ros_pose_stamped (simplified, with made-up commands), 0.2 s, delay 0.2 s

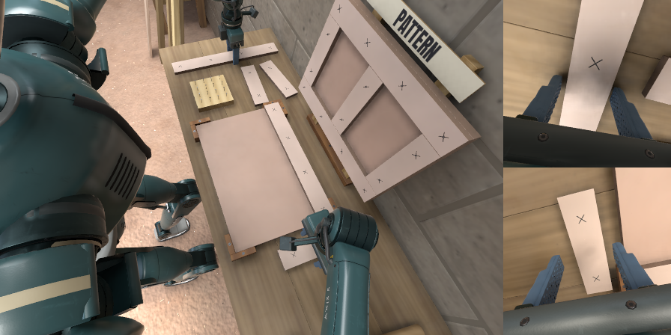R 435 -252 72, 0 1 -100, 0 100 1, 61. L 474 474 14, 0 1 -100, 0 -100 -1, 61. Base. Camera 252 -264 646, 19 39 -90, 94 -34 5
right_pose: {position: {x: 0.4355, y: -0.2522, z: 0.0723}, orientation: {x: -0.002, y: 1.000, z: 0.003, w: 0.002}}
right_gripper: {position: 0.0614}
left_pose: {position: {x: 0.4737, y: 0.4739, z: 0.0143}, orientation: {x: -1.000, y: -0.001, z: 0.002, w: 0.003}}
left_gripper: {position: 0.0606}
base: {forward: 0.0000, left: 0.0000, turn_left: 0.000}

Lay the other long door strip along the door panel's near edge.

right_pose: {position: {x: 0.4354, y: -0.2522, z: 0.0722}, orientation: {x: -0.002, y: 1.000, z: 0.003, w: 0.002}}
left_gripper: {position: 0.0376}
base: {forward: 0.0000, left: -0.0001, turn_left: -0.001}
